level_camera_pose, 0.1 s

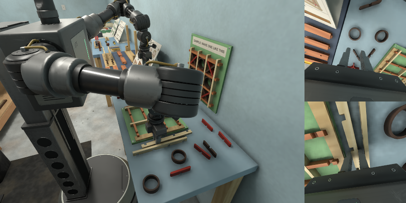R 3 549 501, 0 100 0, 36 0 -93, 19. L -58 410 1035, 0 100 0, 48 0 -88, 30. Base. Camera 563, -2 55 83, 100 3 0
R501637375500600500536500407019 L486603509500600500548500412030 B500500500

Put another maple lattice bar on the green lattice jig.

R501637375500600500536500407009
